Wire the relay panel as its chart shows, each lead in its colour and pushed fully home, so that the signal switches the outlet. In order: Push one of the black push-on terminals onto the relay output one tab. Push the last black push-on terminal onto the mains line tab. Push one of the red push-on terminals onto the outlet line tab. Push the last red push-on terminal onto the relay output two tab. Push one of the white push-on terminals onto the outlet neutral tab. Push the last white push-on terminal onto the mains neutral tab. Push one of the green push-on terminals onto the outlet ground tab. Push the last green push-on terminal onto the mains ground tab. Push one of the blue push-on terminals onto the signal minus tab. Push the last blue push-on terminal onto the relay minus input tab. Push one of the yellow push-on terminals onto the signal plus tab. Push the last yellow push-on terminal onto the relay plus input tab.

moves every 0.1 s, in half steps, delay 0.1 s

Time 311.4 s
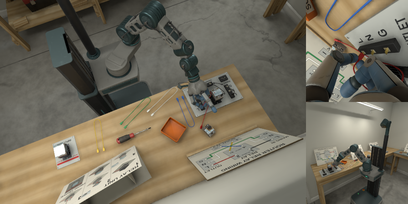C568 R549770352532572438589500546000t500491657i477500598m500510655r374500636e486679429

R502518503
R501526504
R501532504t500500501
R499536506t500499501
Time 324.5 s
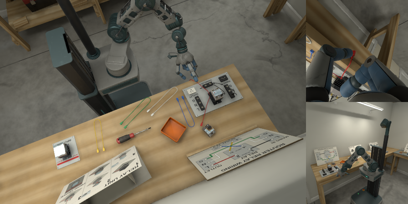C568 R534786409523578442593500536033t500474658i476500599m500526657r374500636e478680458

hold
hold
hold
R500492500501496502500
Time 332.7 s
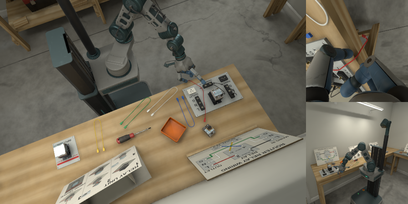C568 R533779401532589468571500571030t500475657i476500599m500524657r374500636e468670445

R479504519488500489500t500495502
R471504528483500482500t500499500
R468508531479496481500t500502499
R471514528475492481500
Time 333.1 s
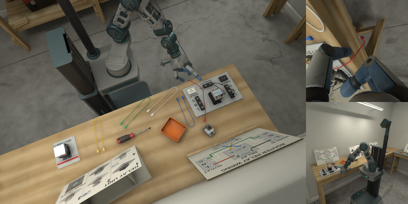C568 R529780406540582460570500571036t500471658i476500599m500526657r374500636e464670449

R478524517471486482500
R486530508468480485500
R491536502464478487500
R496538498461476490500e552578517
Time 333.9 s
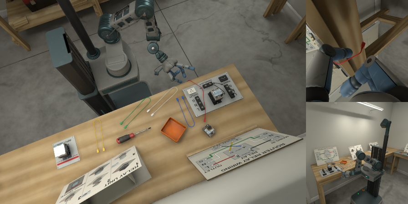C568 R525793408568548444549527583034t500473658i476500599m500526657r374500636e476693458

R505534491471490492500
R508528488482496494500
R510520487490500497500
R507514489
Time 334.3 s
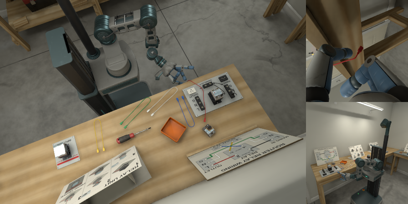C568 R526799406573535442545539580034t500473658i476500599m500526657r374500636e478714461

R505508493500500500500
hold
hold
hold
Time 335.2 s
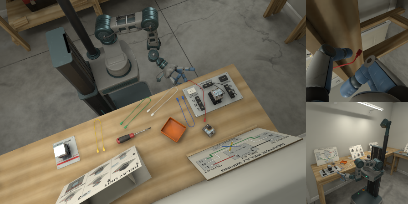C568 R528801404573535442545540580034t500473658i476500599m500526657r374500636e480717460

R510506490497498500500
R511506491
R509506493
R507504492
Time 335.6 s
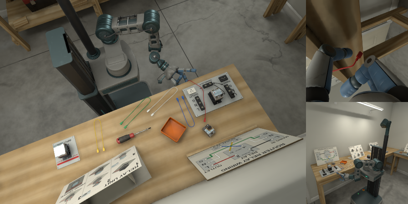C568 R530802402574534442544541580034t500473658i476500599m500526657r374500636e481719457

R505502496
R503500498
hold
hold
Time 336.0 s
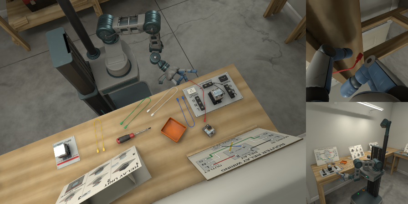C568 R531802401574534442544541580034t500473658i476500599m500526657r374500636e483720456

hold
Rt500509502m500494501
Rm500492500
Rt500510501m500491499
Rt500511498m500489497
Rm500489496
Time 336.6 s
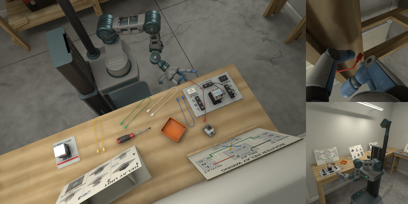C568 R531802401574534442544541580019t500482659i476500599m500520658r374500636e483719456

Rm500489496
Rm500489496
Rt500503499m500489495
Rt500505498m500489495
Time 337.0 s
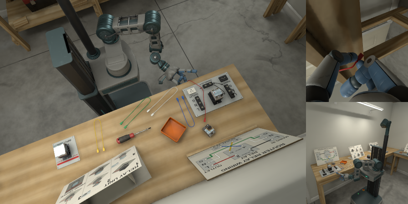C568 R531802401574534442544541580003t500488658i476500599m500510655r374500636e483719456

Rt500508497
Rt500511495
Rt500513494
Rt500514493
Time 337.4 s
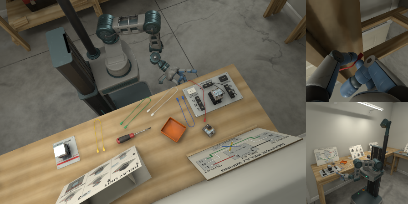C568 R531802401574534442544541580001t500489659i476500599m500509655r374500636e483719456

R498500504
R496498508
R492492516
R491484525503504500500
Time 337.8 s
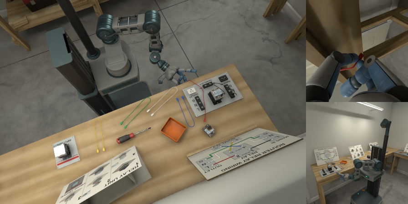C568 R531802402574534442544541580001t500491658i476500599m500511656r374500636e482719457

R491470527508512501500
R493454523511522501500e476428540
R496436514515528503500
R499422506518532503500
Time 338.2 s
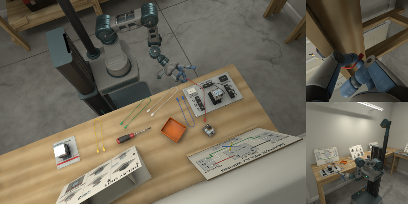C568 R529796407569537438550537578001t500491658i476500599m500511656r374500636e478711464

R504408492520532502500
R505398481520528502500
R505390468520524502500e435388470
R509390460520524502500e425406467
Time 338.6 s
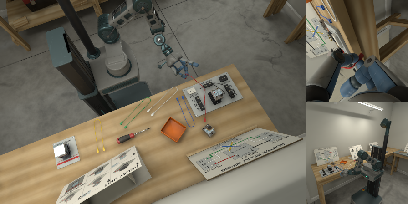C568 R529778406555546430566528570001t500491658i476500599m500511656r374500636e471686464

R515404448521524504500
R522428431521528504500
R530458412520530502500
R536480397520534502500
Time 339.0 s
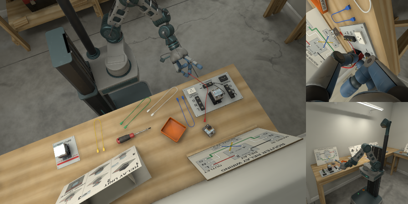C568 R531759395541558429577520561000t500492658i476500599m500511656r374500636e460672457

R538496388518536503500
R546506387515536503500
R549512392512536503500
R550516396511536501500
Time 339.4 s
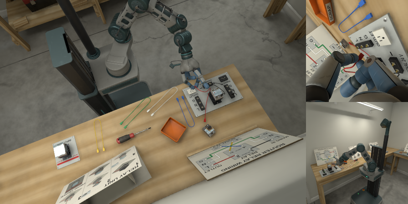C568 R539757373521568429590515541000t500492658i476500599m500511656r374500636e475674447

R546520413508530501500e592550439
R536526436504522502500e571546454
R525528464500512500500e549538471
R514530486
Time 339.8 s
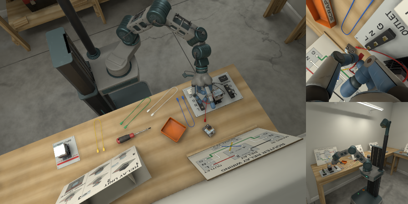C568 R547762354504573431597515521000t500492658i476500599m500511656r374500636e495684434

R506524498
R501512502500500500500
hold
hold
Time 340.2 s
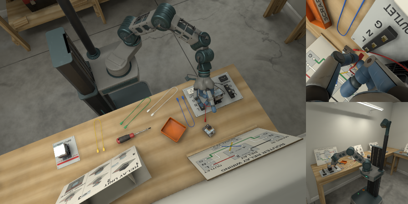C568 R549766353502572431597515519000t500492658i476500599m500511656r374500636e499687433

hold
hold
hold
hold
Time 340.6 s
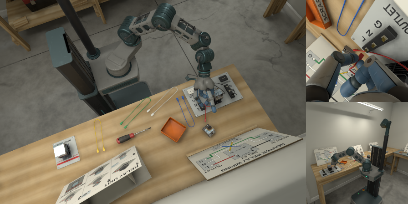C568 R550766353502573431597515519000t500492658i476500599m500511656r374500636e499687433

hold
hold
hold
hold
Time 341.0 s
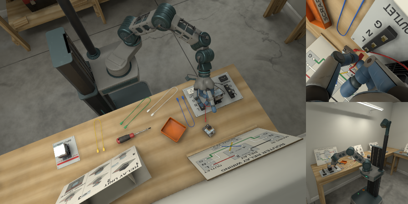C568 R550766353502573431597515519000t500492658i476500599m500511656r374500636e499687433

hold
hold
hold
hold
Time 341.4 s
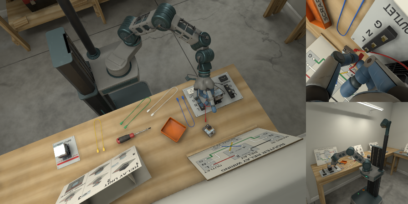C568 R550766353502573431597515519000t500492658i476500599m500511656r374500636e499687433

R500504500499500493500
R498510501498500488500
R497512500499500486500
R498512501500500487500
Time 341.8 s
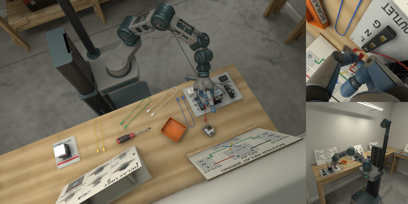C568 R550767353505572431598511519000t500492658i476500599m500511656r374500636e497687433

hold
R498502501500500497500
hold
hold
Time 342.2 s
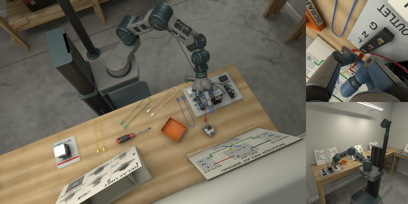C568 R549769353509572431598505519000t500492658i476500599m500511656r374500636e495687433

hold
R500502500498500501500
R499504498
R500506497
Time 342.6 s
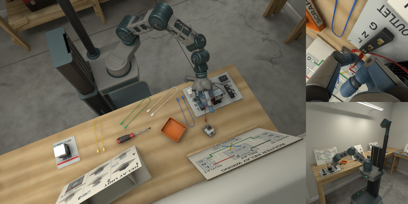C568 R549769353509571430598505519000t500492658i476500599m500511656r374500636e495687433

hold
R500506500
Rt500498500
R500508500t500497500
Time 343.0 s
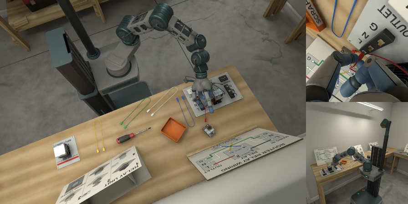C568 R549770352509571430598505519000t500492658i476500599m500511656r374500636e496687433

R500508500t500497499
Rt500501497
R498506501t500506496
Rt500512495
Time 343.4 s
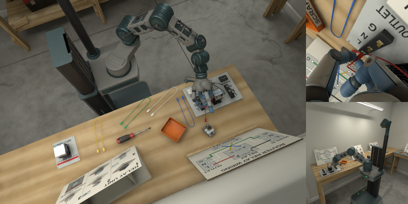C568 R550770353510571430598505519002t500485658i476500599m500506653r374500636e496687433

hold
hold
Rt500506499
Rt500508499
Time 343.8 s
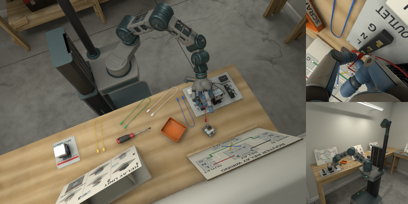C568 R549770353510571430598505519000t500488658i476500599m500507654r374500636e496687433

R500508500t500511498
R503510500t500513495
R503512500t500515492
R504516502501500502500t500513491
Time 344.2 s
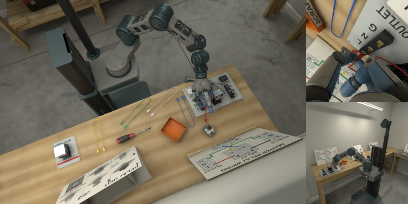C568 R549770352509571430598505518000t500489660i476500599m500508655r374500636e496687433

R504520502
R504520502
hold
Rt500500499
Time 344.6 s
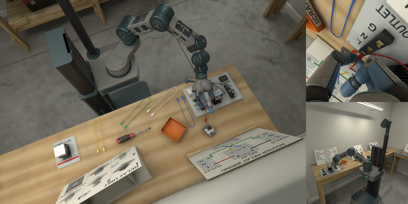C568 R550771352509570429598505518000t500490658i476500599m500510655r374500636e497688432

hold
Rt500502499
Rt500507497
R498516501t500512496
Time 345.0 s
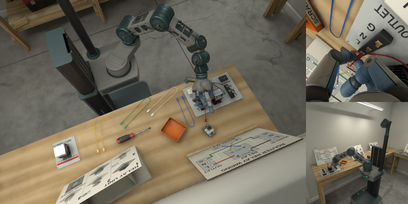C568 R550771352509570429598505518001t500486659i476500599m500506653r374500636e497688433

Rt500516494
R500520503
R502526503
R504530505t500502498
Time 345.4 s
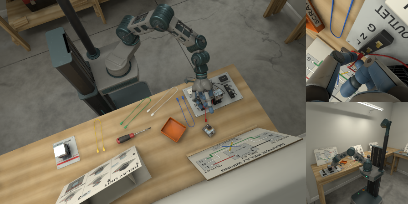C568 R550771352509570429598505518000t500489659i476500599m500508654r374500636e497688433

R502528503t500503496
Rt500504495
R498520501t500510492
R497500500t500516490
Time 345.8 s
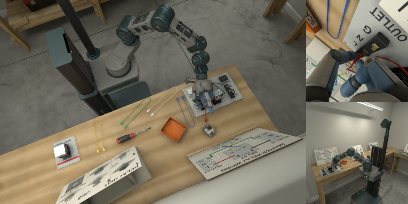C568 R550774353509570430598505518004t500485659i476500599m500508654r374500636e498689432

R497486500t500520490
R497486500
hold
hold
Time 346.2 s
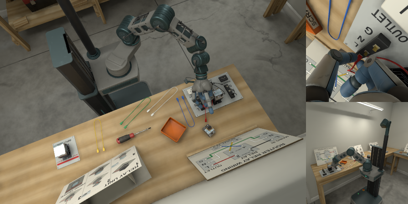C568 R550773353509571430598506518004t500489657i476500599m500512657r374500636e497688432

hold
Rt500491499m500504500
Rm500505500
Rt500491499m500506500
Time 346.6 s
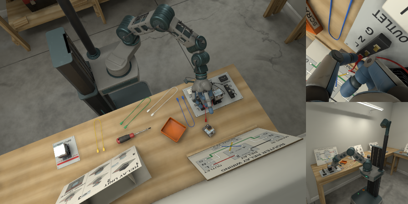C568 R549773353509571430598506518006t500489656i476500599m500514657r374500636e497688432

Rt500488500m500503500
R500502500t500493501m500501500
Rt500497502m500498501
Rm500496501
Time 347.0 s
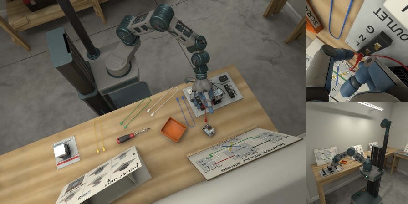C568 R550772353509571430598506518023t500476656i476500599m500518657r374500636e497688432

Rm500493500
Rm500498500
Rm500501500
Rm500504499
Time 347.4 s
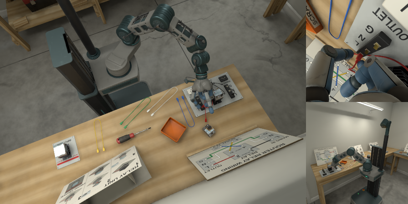C568 R550772353509571430598506518018t500476657i476500599m500513658r374500636e497688432

hold
Rm500501500
Rt500499500
hold
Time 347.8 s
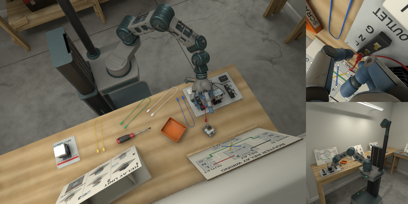C568 R550772353509571430598506518021t500476657i476500599m500516657r374500636e497688432

R498496501
R497492502
R494482505
R492474509
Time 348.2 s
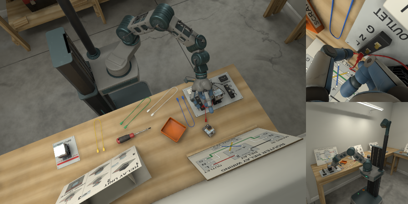C568 R549771353509571430598506518022t500476657i476500599m500516658r374500636e497688433

R488464514501498502500
R485458520504496502500
R482450517510488503500
R477446513517480505500
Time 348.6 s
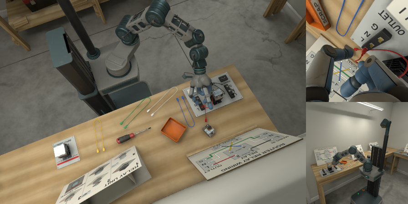C568 R547763357510572432598506521022t500476657i476500599m500516658r374500636e492683435

R474444506523472507500
R474444503526464507500
R473446501527462504500
R474452500525464503500
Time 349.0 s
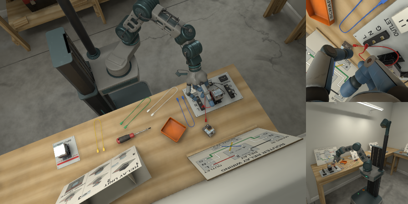C568 R542752358520583447590505543022t500475657i476500599m500516658r374500636e479673435

R482464499518472501500
R489476499511480501500
R494488499506490501500
R497496500
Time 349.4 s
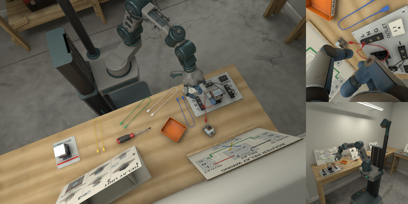C568 R538745359527588461581501559022t500475657i476500599m500516658r374500636e472668434

R500500500502500499500
hold
hold
R502498496503508498500
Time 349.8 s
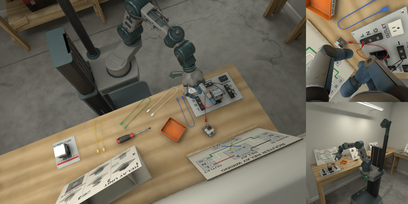C568 R538745359528588462581500559022t500475657i476500599m500516658r374500636e471668433

R502496493509520495500
R506494488515534490500
R508492484520548487500e519510479
R509490480524558486500e523516474
